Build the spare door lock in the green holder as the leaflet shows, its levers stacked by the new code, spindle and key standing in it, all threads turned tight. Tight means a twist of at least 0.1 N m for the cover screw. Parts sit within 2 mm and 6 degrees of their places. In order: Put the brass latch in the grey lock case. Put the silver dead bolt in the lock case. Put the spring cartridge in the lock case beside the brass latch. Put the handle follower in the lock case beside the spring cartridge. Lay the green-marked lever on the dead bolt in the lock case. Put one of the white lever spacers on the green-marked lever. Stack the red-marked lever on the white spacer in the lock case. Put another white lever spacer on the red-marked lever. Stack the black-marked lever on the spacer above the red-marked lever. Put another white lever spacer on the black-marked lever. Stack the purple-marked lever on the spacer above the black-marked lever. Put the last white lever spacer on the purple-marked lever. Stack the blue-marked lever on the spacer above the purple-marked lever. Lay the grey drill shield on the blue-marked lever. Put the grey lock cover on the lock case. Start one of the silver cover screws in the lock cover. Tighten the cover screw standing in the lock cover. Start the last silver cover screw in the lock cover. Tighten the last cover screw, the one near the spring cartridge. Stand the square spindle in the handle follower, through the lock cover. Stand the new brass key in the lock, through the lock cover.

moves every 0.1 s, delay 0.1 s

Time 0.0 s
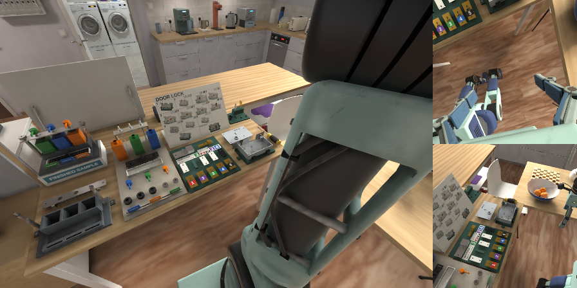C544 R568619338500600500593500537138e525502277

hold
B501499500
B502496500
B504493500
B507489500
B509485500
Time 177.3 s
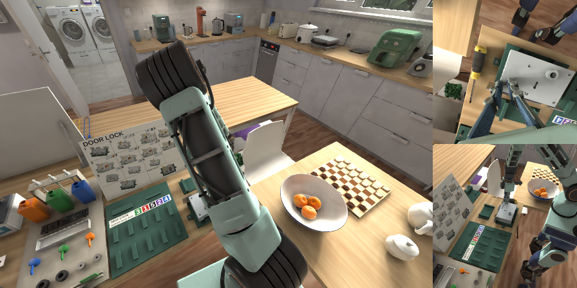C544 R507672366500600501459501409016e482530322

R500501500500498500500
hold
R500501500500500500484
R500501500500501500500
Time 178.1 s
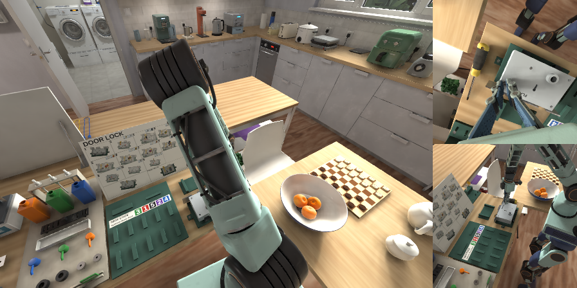C544 R507672366500600501462501407009e483530322

R500500500500512500500
R500500500500534500500
R500500500500549500500
R500500500500554500500
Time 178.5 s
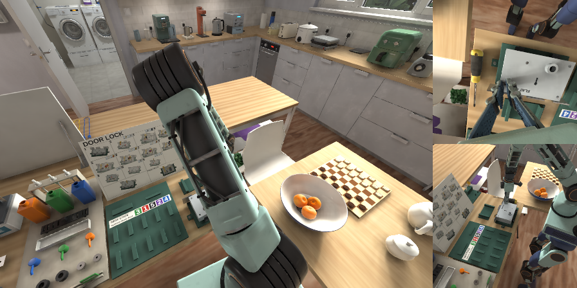C544 R507672366500600501434501425009e481531322

R500500500500554500500
R500500500500554500500
R500500501500544500500
R500500501500521500500
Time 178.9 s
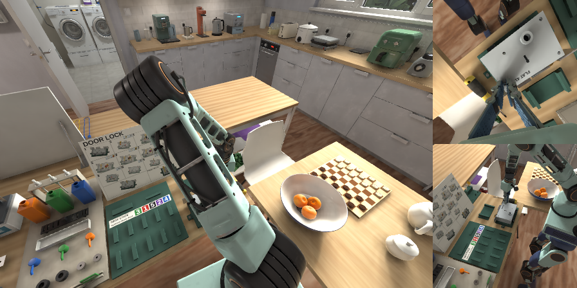C544 R507672366500600501400500493009e473536320

R500500500500505500510
R500500500500500499507
hold
hold
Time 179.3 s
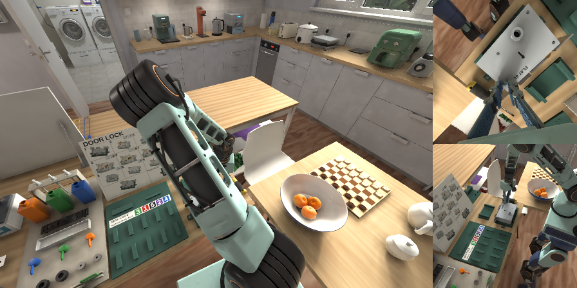C544 R506672366500600501400500504016e471537319

hold
hold
R500493502500496500506
R499486506500491500500
R497488515500480501500
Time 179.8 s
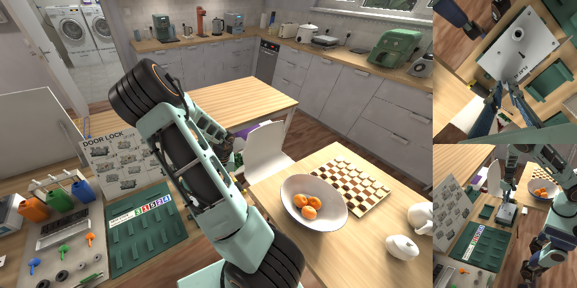C544 R507670367500600501400500500019e471536319

R495494524500468501500
R494498531500459500500e508506513
R493500534500454500500e509508516
R492501536500451501500e513508519
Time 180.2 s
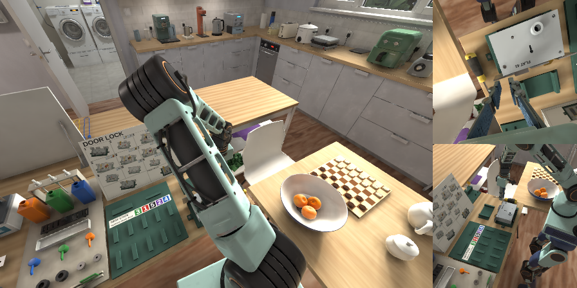C544 R504667377500600500413500451022e474536321

R493500537500450501500
R493500536500450501500
R492500536501451501500
R493500536501451501500
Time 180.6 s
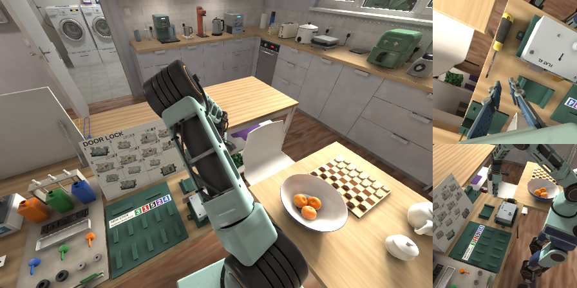C544 R501668393500600499471499404022e480540330

R493500536501450501500
R492500537501450501500
R492501537501450501500
R493501537501450501500
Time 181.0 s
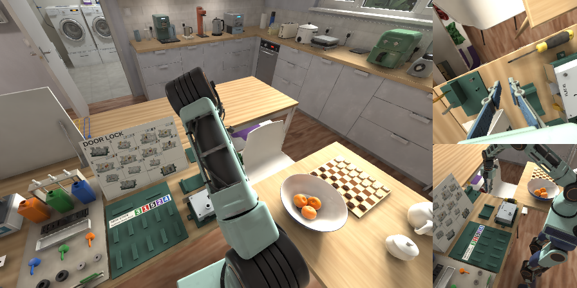C544 R498668409500600499544499410022e487546338

R493500536501451501500
R493499534501453501500
R494500531501457501500
R495501528501462501500
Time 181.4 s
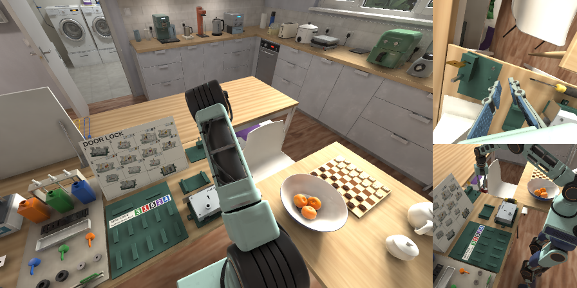C544 R495668424500600499592499462022e494556347

R496503523501469501500
R497509517501477501500
R498514512501483500500
R498514507501491500500
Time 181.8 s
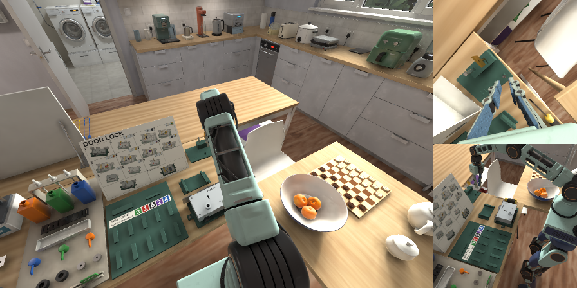C544 R494670434500600499600500504022e499567352

R499509503501497500500
R500504500
R500501500
hold
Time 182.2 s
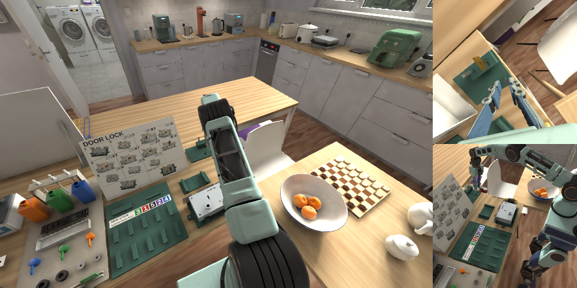C544 R494674435500600500600500510022e500572354

hold
R501505499500498500496
R501511499500495500500
R501515499
R500514500500498500500
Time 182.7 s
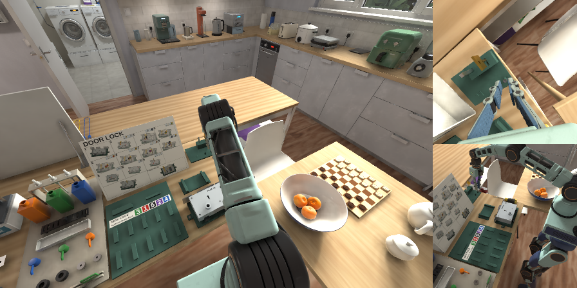C544 R494676435500600500599500513018e500573354

R500510499
R500506500
hold
hold
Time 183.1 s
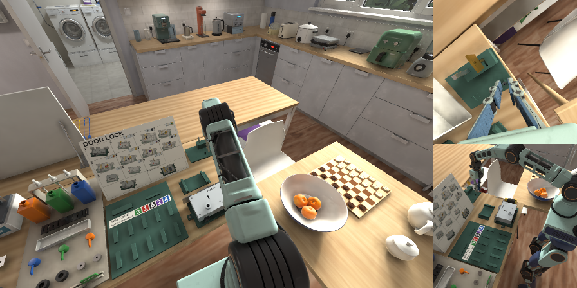C544 R494681434500600500599500515018e500576355

R500500500500500500482
hold
hold
hold
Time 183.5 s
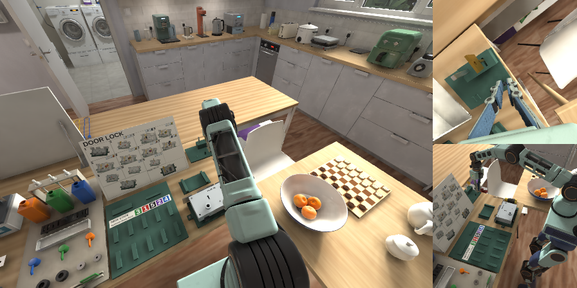C544 R494681434500600500599500515010e500576355

hold
hold
hold
hold
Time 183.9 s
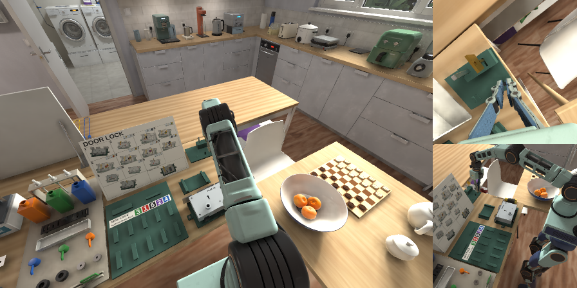C544 R494681434500600500599500515009e500576355

R501492500
R500482500
R499470497500497500500e496477493
R499465492500491500500e495468490
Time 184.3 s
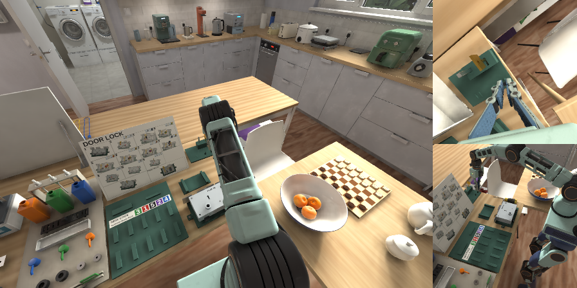C544 R494676434500600500599500515009e500573354

R497470479500477500500
R496483465500464500500
R495493456500455500500
R495497453499452500500
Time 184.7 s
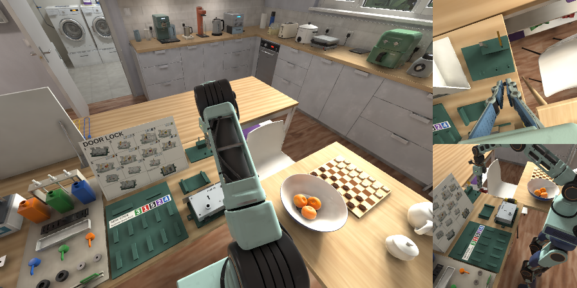C544 R493665423500600501585499553009e499555348

R495499451499450500500
R495500452499451500500
R496500453499451500500
R496500453499451500500
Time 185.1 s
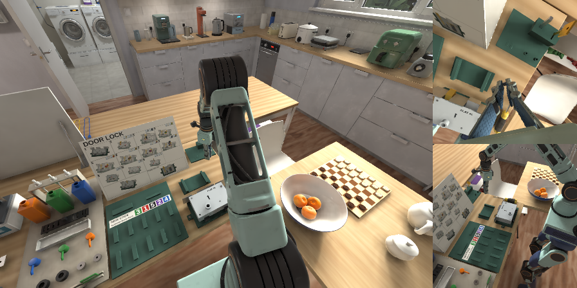C544 R491665402500600501526499596009e503539339

R496499453500451500500
R495499452500450500500
R495499453499451500500
R495500453499452500500
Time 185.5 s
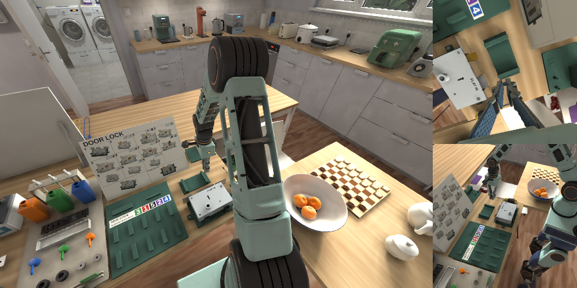C544 R489665382500600501454499589009e509528332

R495500452499450500500
R495499453500450500500
R495499453500451501500
R495500454499452501500
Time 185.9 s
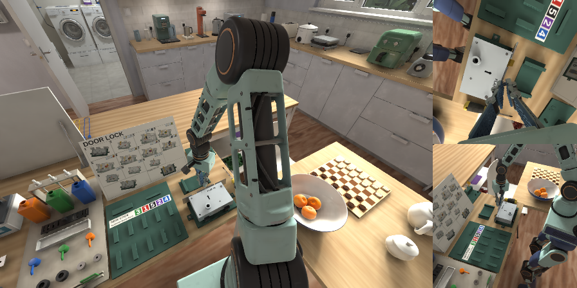C544 R486665361500600501406500533009e513522325

R496500457499455500500e502491487
R496500459500458500500
R497500464500463500500
R497500470499469500500
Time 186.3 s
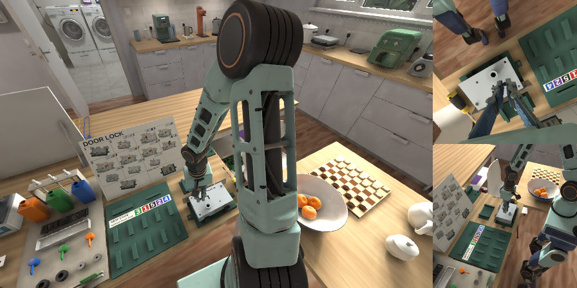C544 R485665343500600501405500468009e514517318

R497500477499476500500
R498501482500481500500
R499503488499488500500
R500504493499494500500
